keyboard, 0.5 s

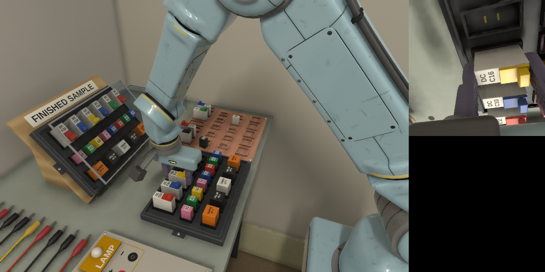R -77 450 487, 3 100 8, 94 -1 -35, 45. Base. Camera 1351, 1 57 82, 100 -1 0

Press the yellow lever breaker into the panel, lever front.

> r1 z15
